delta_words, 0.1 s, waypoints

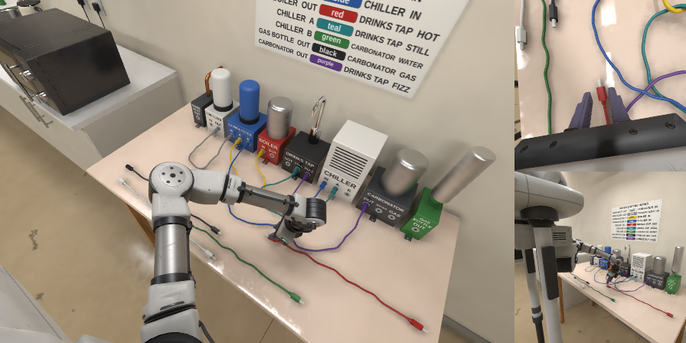R 86 769 387, -37 91 20, 46 -1 89, 28. Base. Camera 829, 3 76 65, 100 -3 0

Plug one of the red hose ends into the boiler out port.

R down 39 away 1 tipaway 0 B500500500
